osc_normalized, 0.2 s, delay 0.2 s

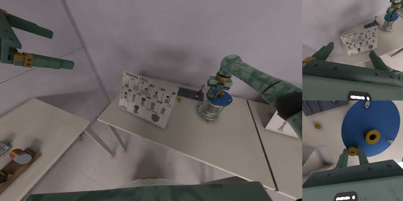R 551 -410 1064, -1 -1 -100, -40 -92 1, 29. L 396 230 1412, 69 -45 -57, -71 -59 -40, 110. Base. Camera 108 -4 1512, 68 -3 -73, -4 -100 0

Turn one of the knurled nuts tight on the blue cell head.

[0.000, 0.000, 0.000, -0.002, 0.004, -0.710, 0.99, 0.000, 0.000, 0.000, 0.000, 0.000, 0.000, -1.00, 0.000, 0.000, 0.000]
